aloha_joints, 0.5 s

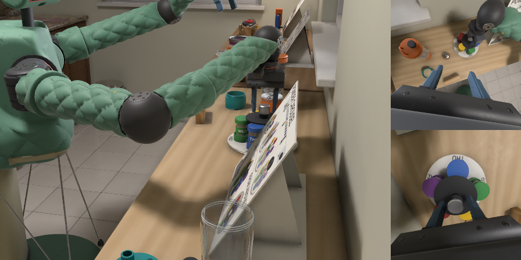R joints 96 59 -82 100 -85 102 154, 778 -394 121, 0 0 -100, -93 37 0, 50. L joints 105 12 -62 90 -87 99 29, 712 -170 404, 25 -33 -91, -80 -61 0, 61. Torso joints 499. Camera 306 -1674 575, 18 91 -36, 98 -20 0
[1.829, 0.216, -1.083, 1.579, -1.513, 1.726, 0.504, 0.55, 1.684, 1.029, -1.438, 1.744, -1.483, 1.777, 2.679, 0.45, 0.499]

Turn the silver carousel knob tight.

[1.829, 0.217, -1.082, 1.580, -1.513, 1.726, 0.504, 0.55, 1.696, 1.026, -1.430, 1.740, -1.475, 1.792, 2.682, 0.45, 0.499]
